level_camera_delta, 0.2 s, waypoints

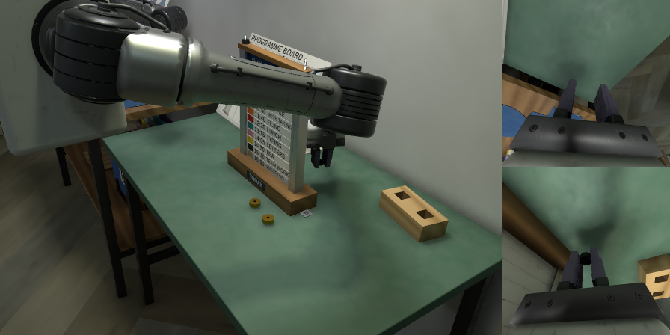R 179 533 968, 0 100 0, 99 0 16, 17. L -214 417 1190, 0 100 0, -58 0 -82, 34. Camera 1337, 0 50 87, 100 -1 0

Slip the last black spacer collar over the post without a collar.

R499478500499499500483 L500478500500501500500
